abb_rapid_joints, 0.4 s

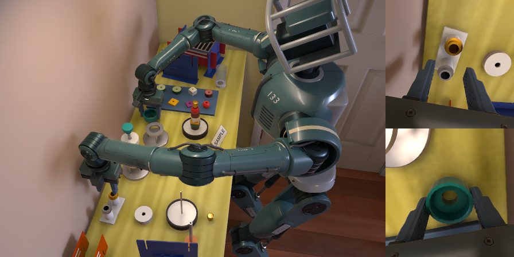R joints 87 36 -100 82 -91 77 -34, 530 -196 26, 0 1 -100, 99 -17 0, 57. L joints 104 19 -124 50 -60 77 -78, 619 216 116, 0 0 -100, -98 19 0, 40. Torso joints 401. Base. Camera 343 827 1075, 1 -67 -74, -100 -1 0
T_ROB_R: MoveAbsJ [86.5,36.0,-99.7,81.8,-91.0,77.5,-34.1], vmax, fine, tool0;
T_ROB_R: g_MoveTo 57.0;
T_ROB_L: MoveAbsJ [104.4,19.3,-124.4,50.2,-60.2,77.5,-77.6], vmax, fine, tool0;
T_ROB_L: g_MoveTo 40.5;
Set_torso [401.0];
Set_base [0.0,0.0,0.0];

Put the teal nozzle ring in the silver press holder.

T_ROB_R: MoveAbsJ [90.1,36.9,-98.0,83.4,-88.9,81.6,-33.8], vmax, fine, tool0;
T_ROB_R: g_MoveTo 52.0;
T_ROB_L: MoveAbsJ [104.5,19.4,-124.4,50.2,-60.2,77.4,-77.6], vmax, fine, tool0;
Set_base [-0.2,0.3,0.0];
